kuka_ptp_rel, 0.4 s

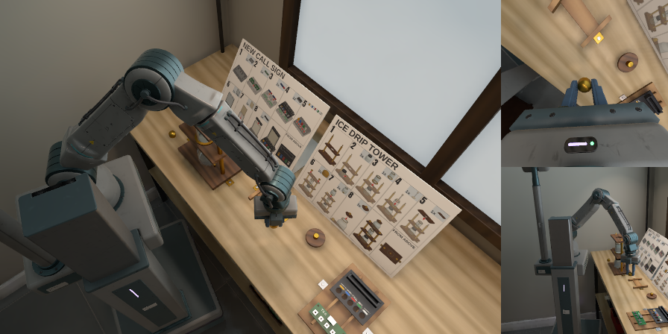R joints 106 40 -24 101 22 43 -117, -230 -437 139, -1 -1 -100, -41 -91 1, 26. Torso joints 569. Base. Camera -584 -202 1095, 49 -23 -84, -43 -90 -1

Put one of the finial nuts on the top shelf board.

PTP_REL {A1 -12.39, A2 -10.65, A3 -4.25, A4 9.07, A5 -3.52, A6 1.10, A7 14.30}
GRIP(19.6)
